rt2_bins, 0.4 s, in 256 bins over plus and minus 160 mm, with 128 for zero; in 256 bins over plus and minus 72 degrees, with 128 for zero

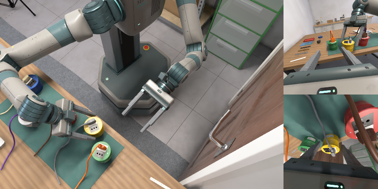R 346 -540 830, 37 43 -82, -76 66 0, 90. L 460 -410 872, 3 -97 -24, -100 -3 0, 90. Camera 689 -588 1719, -31 30 -90, 69 72 0

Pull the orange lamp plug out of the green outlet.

0 120 109 169 128 128 119 76 128 128 128 128 128 128 76
